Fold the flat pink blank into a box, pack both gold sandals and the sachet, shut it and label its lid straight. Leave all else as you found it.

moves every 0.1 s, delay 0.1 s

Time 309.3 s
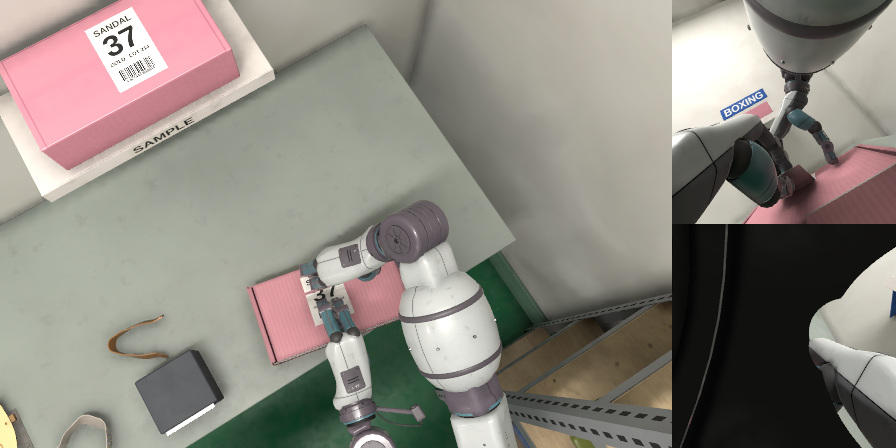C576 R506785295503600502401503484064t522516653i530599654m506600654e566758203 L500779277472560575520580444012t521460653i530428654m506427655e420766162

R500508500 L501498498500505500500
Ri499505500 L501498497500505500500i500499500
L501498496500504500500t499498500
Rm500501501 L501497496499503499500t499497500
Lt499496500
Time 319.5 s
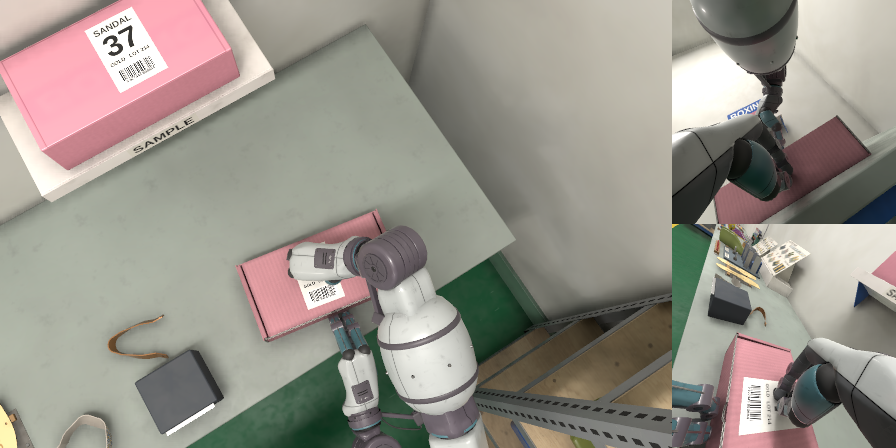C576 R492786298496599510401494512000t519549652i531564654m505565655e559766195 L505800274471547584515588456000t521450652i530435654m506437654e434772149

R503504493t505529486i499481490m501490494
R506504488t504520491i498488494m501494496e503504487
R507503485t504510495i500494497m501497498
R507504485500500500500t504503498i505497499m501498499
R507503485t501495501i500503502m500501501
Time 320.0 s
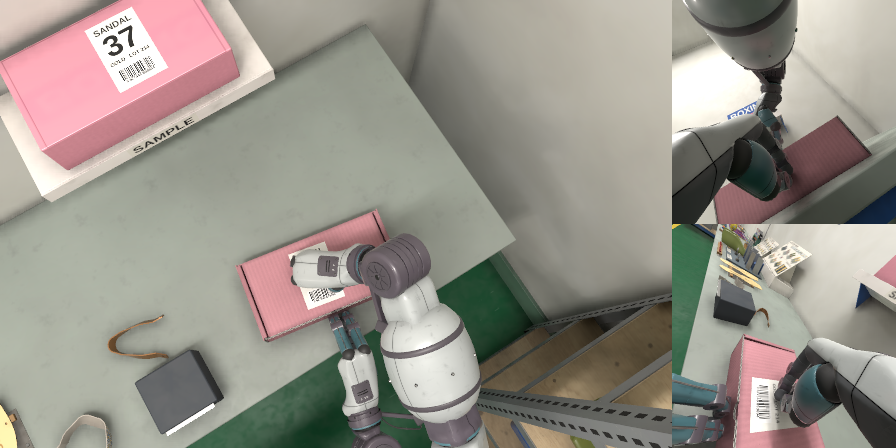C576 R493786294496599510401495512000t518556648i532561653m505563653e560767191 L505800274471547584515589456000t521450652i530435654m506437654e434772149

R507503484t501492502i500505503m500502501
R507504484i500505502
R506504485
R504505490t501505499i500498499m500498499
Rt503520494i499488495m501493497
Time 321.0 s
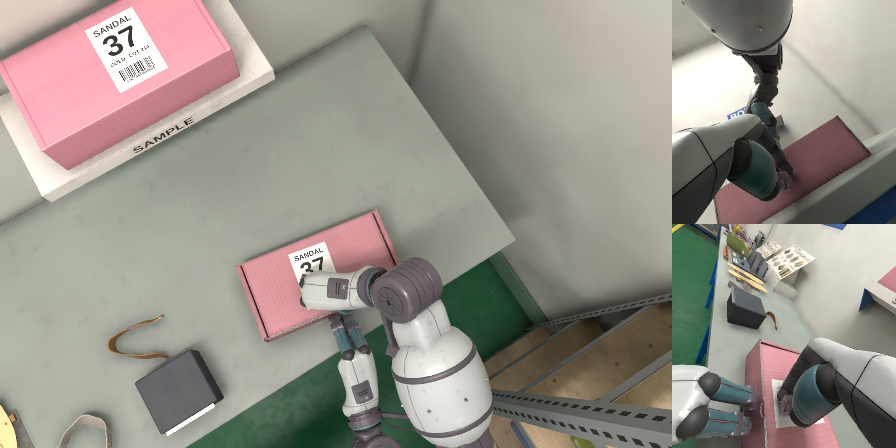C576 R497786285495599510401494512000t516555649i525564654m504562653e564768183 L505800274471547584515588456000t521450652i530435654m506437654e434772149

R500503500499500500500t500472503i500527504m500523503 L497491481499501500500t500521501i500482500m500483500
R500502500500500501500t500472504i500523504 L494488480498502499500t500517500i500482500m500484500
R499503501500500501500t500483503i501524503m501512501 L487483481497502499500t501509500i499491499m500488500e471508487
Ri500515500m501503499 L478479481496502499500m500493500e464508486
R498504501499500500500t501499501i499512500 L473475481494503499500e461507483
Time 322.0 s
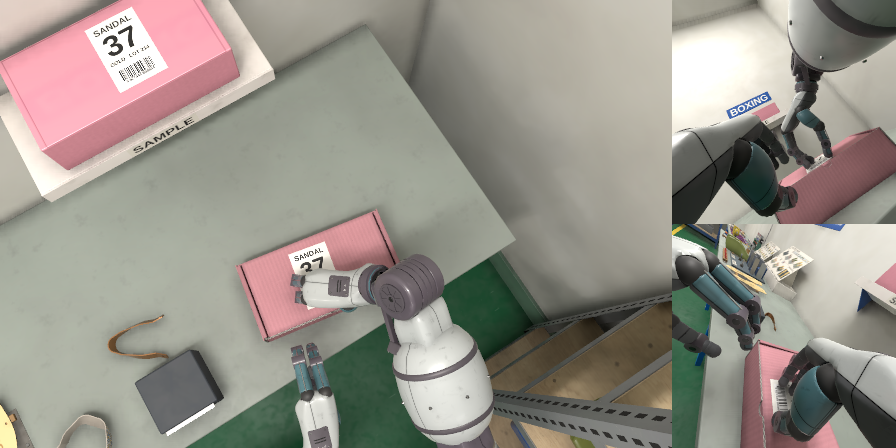C576 R497786286494599509401493512037t520529653i530588655m506585655e564768184 L488780253480560578515580442040t521472654i529412655m506412654e404779133

R495506510t503506501i500498500 L469470485492501499500e474499489
R493507514t501507500 L469470487492500499500e477498492
R491507517t499509499 L469469488492500498500e480497496
R492507518t497508499m500499500 L469470489491500498500e482496498
R493507517t496506499 L469470489490499498500e484496500
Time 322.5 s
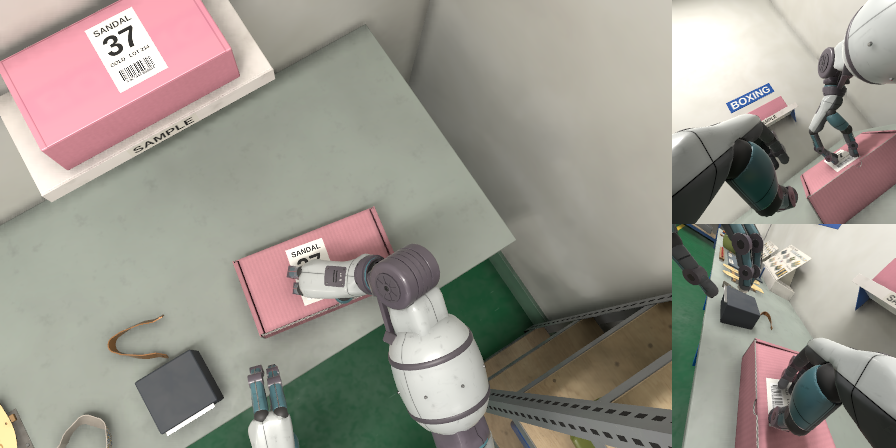C576 R496785290494599508401493513034t526531655i530585655m506585655e562767189 L474766244484570570515572432040t522472654i529412655m506412654e390778127

R492506517t495503499 L471470490492499499500e486495503
R493506516t494501499 L482482493495500499500
R493505517t494499499 L493494498498500500500
R494505517t494498499
R494504517t495497500
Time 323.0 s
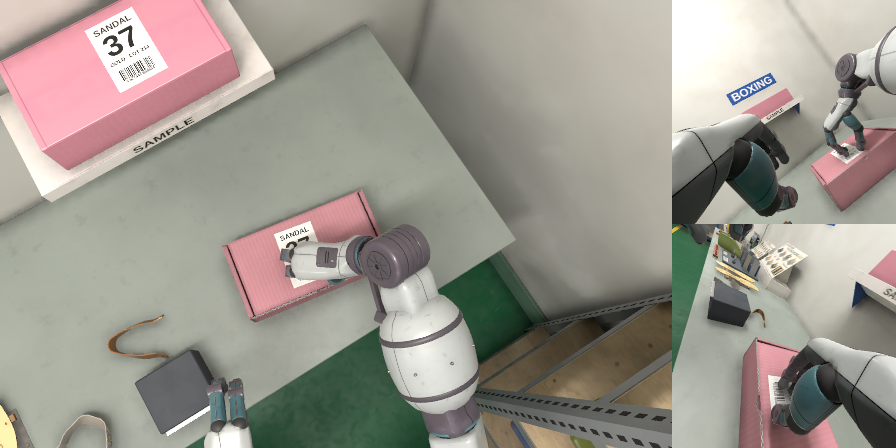C576 R492786299494599508401493513027t523537653i530585655m506584655e558766196 L461753238487579560517562423040t522472654i529412655m506412654e384776127

R494504516t496496500e489499511
R494503515t496496501e488499511
R495503510t496496501
Rt497496501
R500504501t498497500
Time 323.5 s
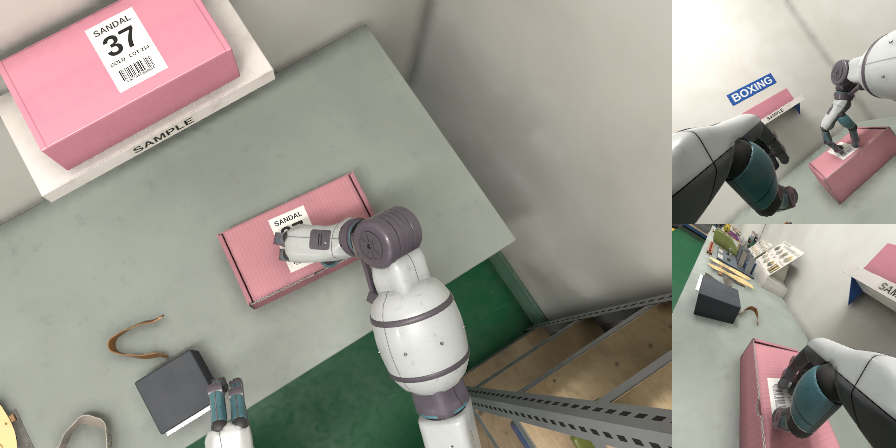C576 R489786306493599508401492513031t520533653i530585655m506584655e553765202 L461753238486579560517562423040t522472654i529412655m506412654e384776128

hold
Rt500497500
hold
Rt501496501 L500500502
Rt501496501
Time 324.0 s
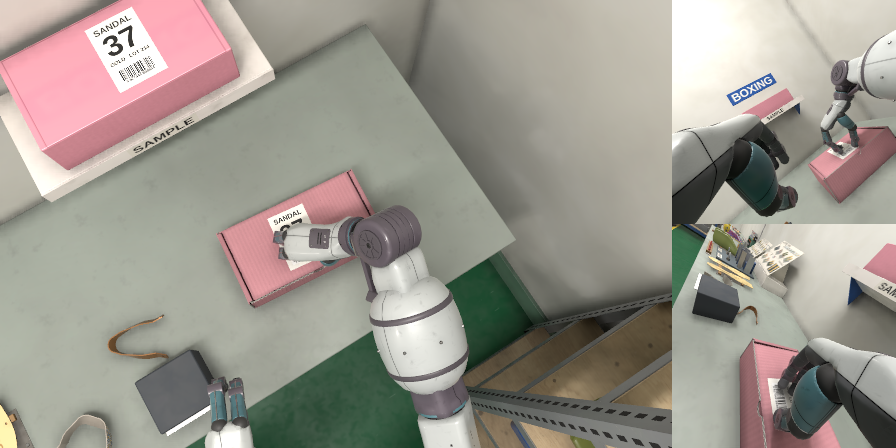C576 R489786306493599509401492513031t519533653i530585655m506584655e553765202 L461753238486579560517562423040t522472654i529412655m506412654e384776128

Rt502496501
L500501501
Rt502496501
Rt502496501
R500503499500498500500t502501501i499494500m500496500
R500502499500496499500t501504501i499493500m500494500
R499501499500495498500t501504500i500492499
R498501499501495498500t501506500i500492500m500494500
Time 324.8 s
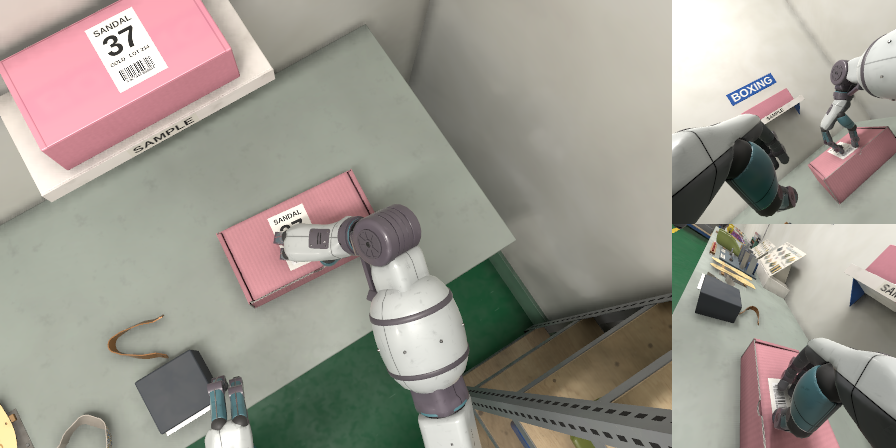C576 R489786306494599509401493510027t520533654i530580655m506581655e554764202 L461753238486579560517562423040t522472654i529412655m506412654e384776128

R496500499t501506500i500494500m500494500
R495500498t501506500i500494500m500494500
R495500497t500506499i500493499m500494499
R496500497t500506500i500493500m500494500
R496501497t500505500i500495500m500495500
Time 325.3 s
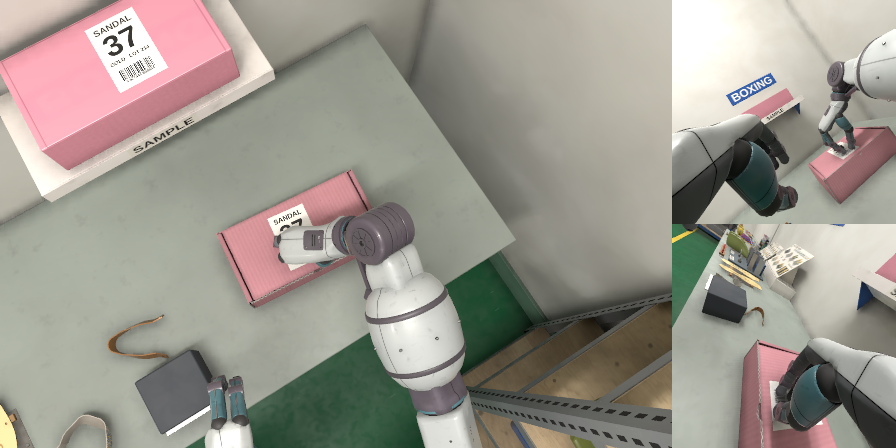C576 R487786305495599510400495506009t522541653i530570655m506572655e553764203 L461753239486579560517562423040t522472654i529412655m506412654e384776128

R496501496t500504500m500495500
R495501496t500505500
R495500497t500505500
R496501497t500501500i500499500
R497501497t501509496i500493497m500496498
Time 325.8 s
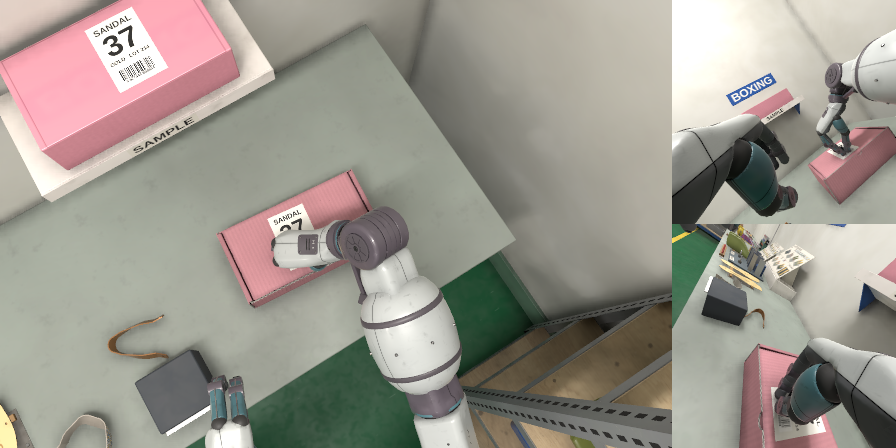C576 R484786304495599510400494506000t522548654i530565655m506565655e553764202 L461753239486579560517562423040t522472654i529412655m506412654e384776128

R497502498t502520492i499486494m501493497
R498504499t503526489i499483492m501492496
R498505504t502518494i499488495m500496498
R495504511t502509497i500493497m500499500
R491504517t503521492i499486494m500496498
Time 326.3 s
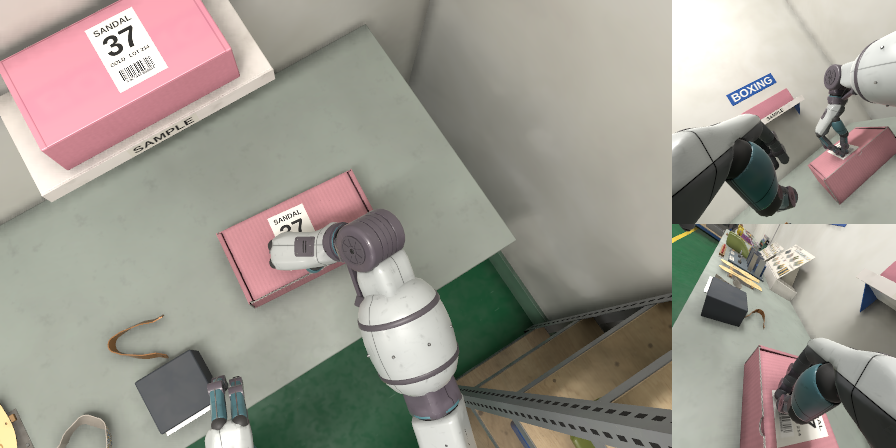C576 R483786303495599510400494506000t521552652i530563654m506561653e552765202 L461753238486578560517562423040t522472654i529412655m506412654e384776128

R489504520t505534483i499476488m501491495
R489503521
R489503522500499500500
R489503522
R489503522
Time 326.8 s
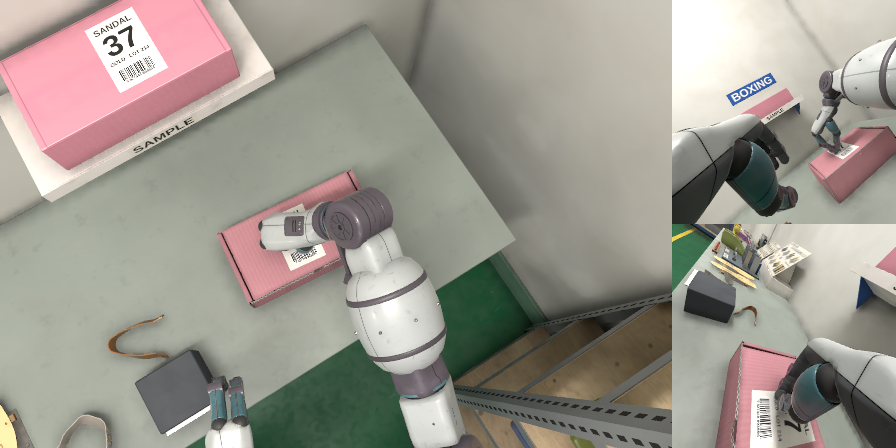C576 R479786311495599509400494505000t520553652i529563654m507560653e546761211 L461753238486579560517562423040t522472654i529412655m506412654e384776128

R489503522e483495515
R489503521e482494515
R491503517
hold
R499504503
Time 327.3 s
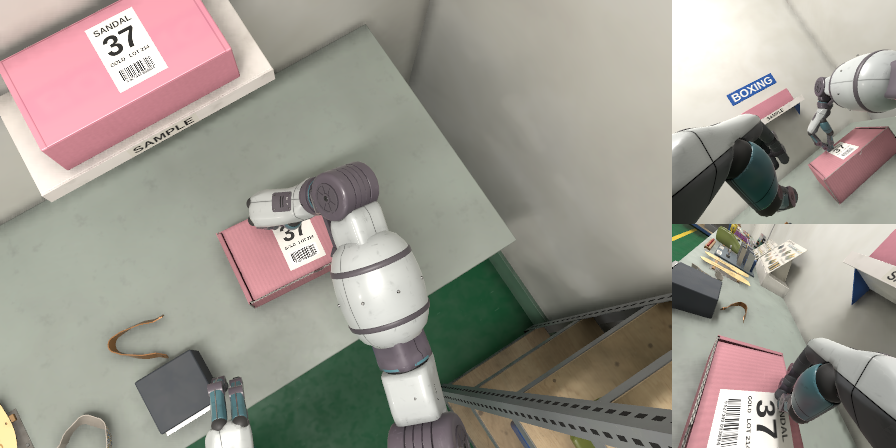C576 R473786322494599509400494505000t520553652i529563654m507560653e538758219 L461753238486578560517562423040t522472654i529412655m506412654e384776128

hold
hold
R508504506
R516504510
R522505512t505529485i499479489m500493496
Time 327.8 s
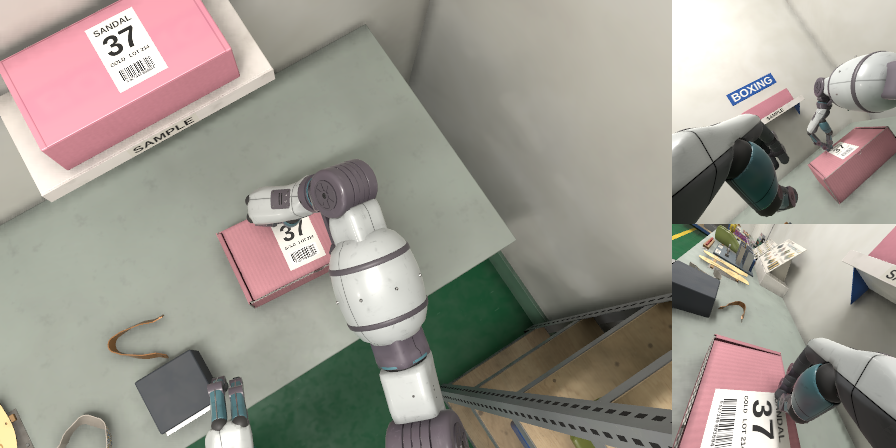C576 R473786324494599509400494505000t520553652i529563654m507560653e538757220 L461753238486579560517562423040t522472654i529412655m506412654e384776128

R522505510t504522489i500483492m499496497
R520505502t503515493i500488495m499498499
R517505492t501507496i498494497m500501500
R515505484t500498500i496501500m500502501
R514505480t500494501i498503501m500504502
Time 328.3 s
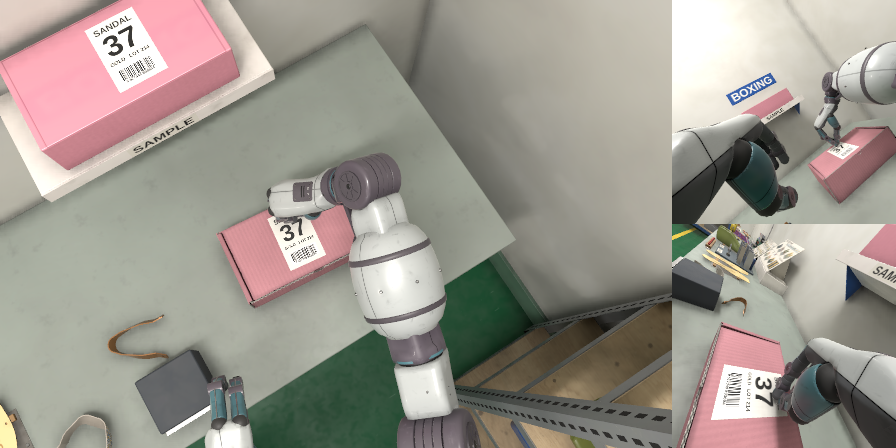C576 R483786326494599509400494505000t520555650i533562654m505561653e543756220 L461754238486579560517562423040t522472654i529412655m506412654e384776128

R513505479i500502501
R512506478
R512506478
R512506478t502512496i499493497m500495498
R512506478t504525489i499484492m501490495e511508480
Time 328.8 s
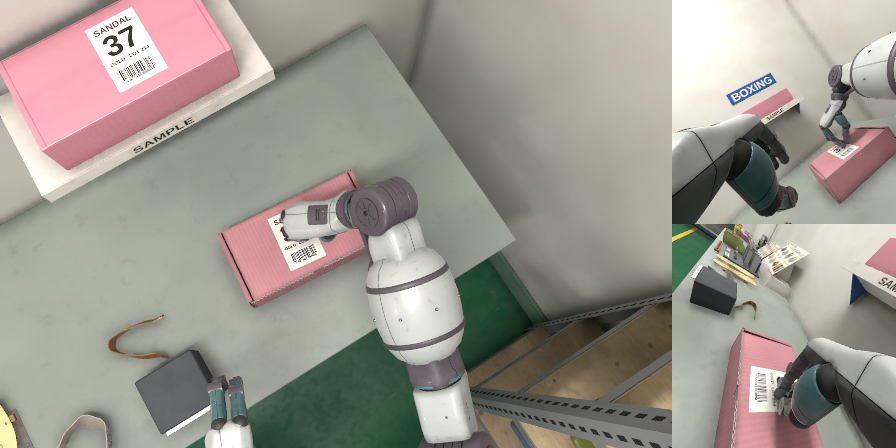C576 R489786316494599510400494505000t519550651i532564654m505565655e551759211 L461753238486579560517562423040t522472654i529412655m506412654e384776128

R512506480t504528486i498481490m501490494e510508482
R508505487t503519492i497489495m501494497
Rt502508496i498495498m501497498
Rt503501499i503498500m501498499
Rt501493501i501504502m501501500
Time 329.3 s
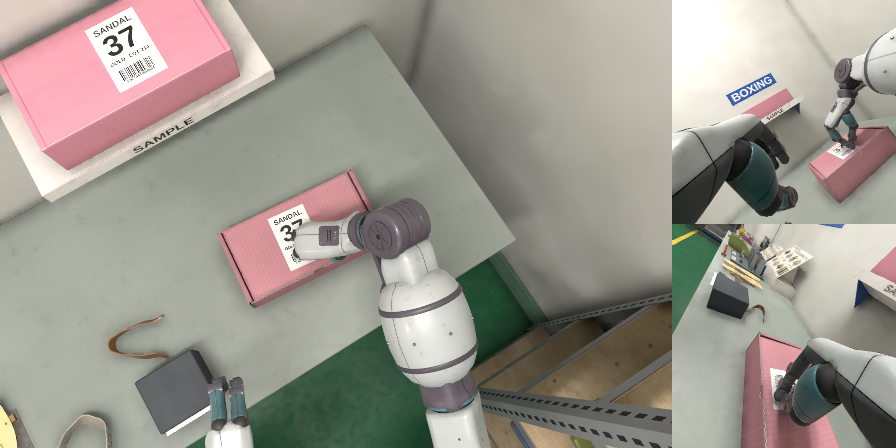C576 R493787308494599510400494505000t518558648i532560653m504563654e556762204 L461753238486579560517562423040t522472654i529412655m506412654e384776128

R501502500t500490502i501507503m500502501
R501495500t500485503i502512504m499508502
R501486501t500476504i503522505m498519503
R503477504t501476502i500525501m500523501
R505473506t501483501i498519499
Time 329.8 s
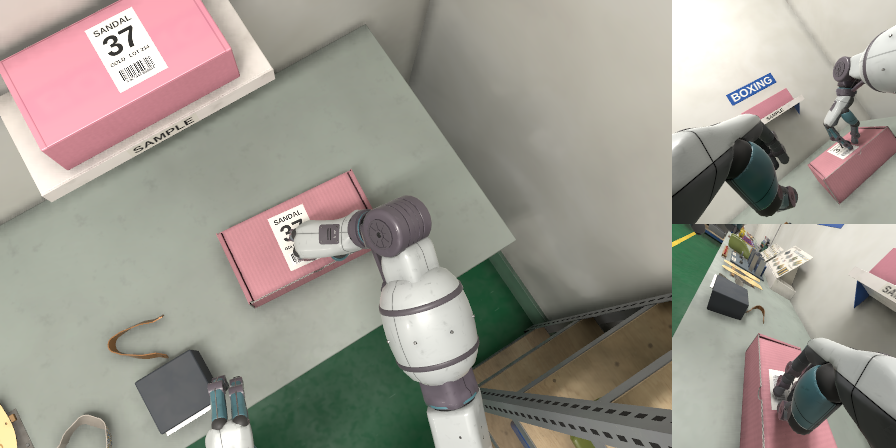C576 R494785308495599509400494505003t518545650i534569656m504569655e557761205 L461753238486579560517562423040t522472654i529412655m506412654e384777128

R508471510t501492501m502508499
R512469514t501498501i498503499
R514467518t501501500i498499499e501484521
R513468517t501502500e500483521
R512467517e501482521
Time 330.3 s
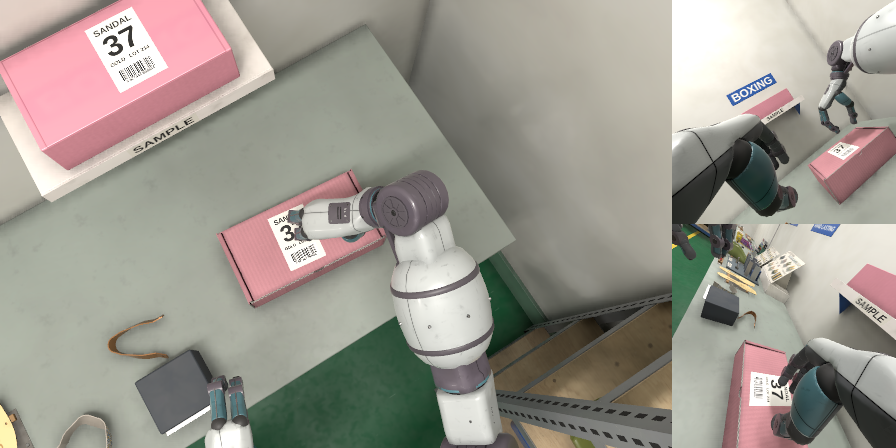C576 R498769313495599510400494505045t519525653i532591656m505589655e558755213 L461753238486578560517562423040t522472654i529412655m506412654e384776128

R512468516t501501501e502482520
R507481509500500499500
Ri500499500m500500499
R500500500t501501500i499499499m501499499
R500501500i499499500
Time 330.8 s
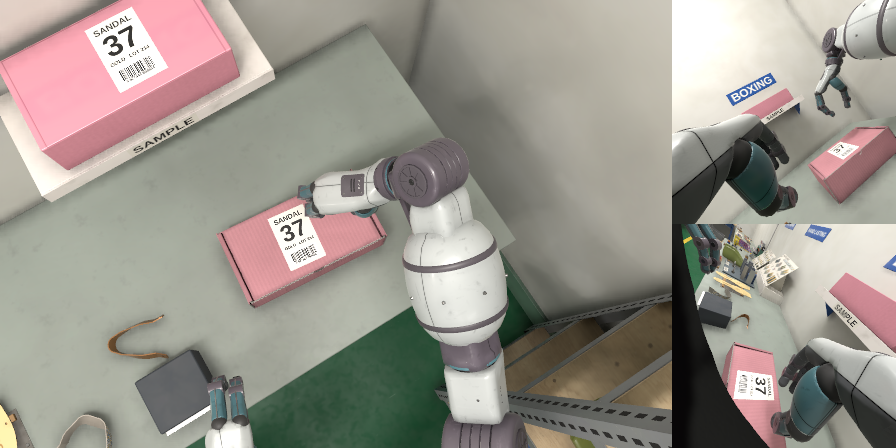C576 R503755320495599509400495505042t520527653i531589655m505589655e559748221 L461753239486579560517562423040t522472654i529412655m506412654e384776128

hold
hold
hold
hold
hold
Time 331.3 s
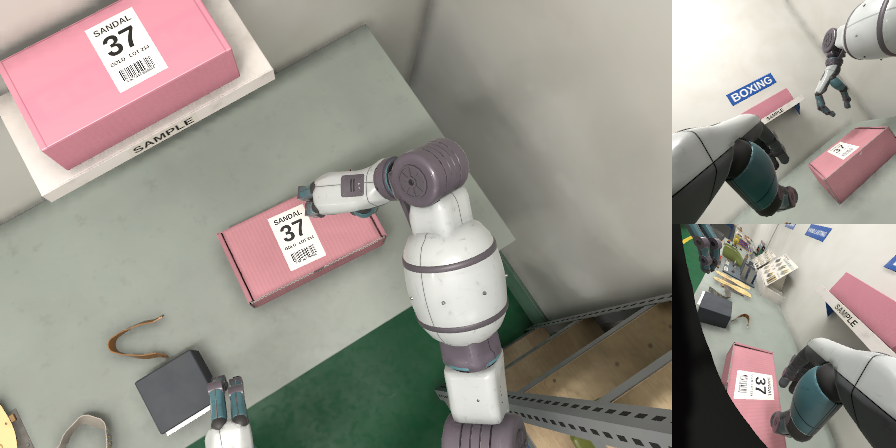C576 R503756320495599509400495505041t521527653i530588655m506588654e559748221 L461753239486579560517562423040t522472654i529412655m506412654e384776128

hold
hold
hold
hold
hold
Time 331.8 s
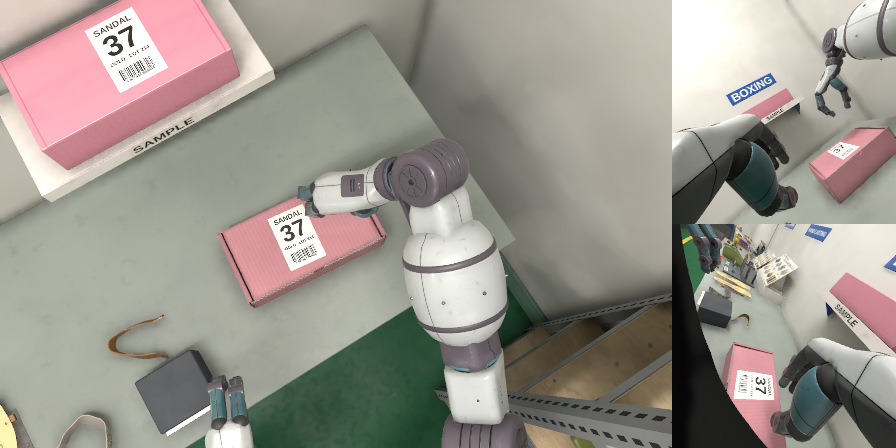C576 R503756320495599509400495505041t521527653i530588655m506588654e559748221 L461753239486579560517562423040t522472654i529412655m506412654e384776128

done
